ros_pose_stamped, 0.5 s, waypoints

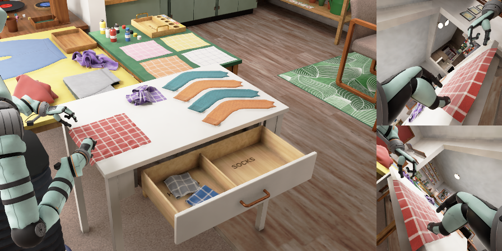R 355 -59 897, 47 47 -75, 52 54 66, 17, tips 13 18 104, 13 60 105, 6 36 62. L 355 173 895, 54 -39 -75, -62 43 -66, 15, tips 13 -20 104, 13 -59 105, 5 -36 63. Base. Camera -34 -1321 1853, 46 70 -55, 84 -54 2
right_pose: {position: {x: 0.3548, y: -0.0594, z: 0.8967}, orientation: {x: 0.353, y: 0.866, z: 0.328, w: 0.136}}
right_gripper: {position: 0.0174}
right_thumb: {thumb_x: 0.0129, thumb_y: 0.0182, thumb_z: 0.1044}
right_index: {index_x: 0.0130, index_y: 0.0602, index_z: 0.1054}
right_middle: {middle_x: 0.0056, middle_y: 0.0363, middle_z: 0.0620}
left_pose: {position: {x: 0.3546, y: 0.1728, z: 0.8948}, orientation: {x: -0.433, y: 0.829, z: -0.316, w: 0.160}}
left_gripper: {position: 0.0148}
left_thumb: {thumb_x: 0.0125, thumb_y: -0.0201, thumb_z: 0.1044}
left_index: {index_x: 0.0129, index_y: -0.0585, index_z: 0.1051}
left_middle: {middle_x: 0.0053, middle_y: -0.0364, middle_z: 0.0626}
base: {forward: 0.0000, left: 0.0000, turn_left: 0.000}

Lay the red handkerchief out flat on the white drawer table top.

right_pose: {position: {x: 0.3278, y: -0.0849, z: 0.8877}, orientation: {x: 0.331, y: 0.851, z: 0.380, w: 0.150}}
right_gripper: {position: 0.0210}
right_thumb: {thumb_x: 0.0130, thumb_y: 0.0155, thumb_z: 0.1044}
right_index: {index_x: 0.0130, index_y: 0.0627, index_z: 0.1054}
right_middle: {middle_x: 0.0056, middle_y: 0.0364, middle_z: 0.0621}
left_pose: {position: {x: 0.3238, y: 0.1920, z: 0.8861}, orientation: {x: -0.419, y: 0.812, z: -0.361, w: 0.186}}
left_gripper: {position: 0.0207}
left_thumb: {thumb_x: 0.0126, thumb_y: -0.0164, thumb_z: 0.1044}
left_index: {index_x: 0.0129, index_y: -0.0630, index_z: 0.1050}
left_middle: {middle_x: 0.0052, middle_y: -0.0365, middle_z: 0.0624}
base: {forward: 0.0000, left: -0.0001, turn_left: 0.000}
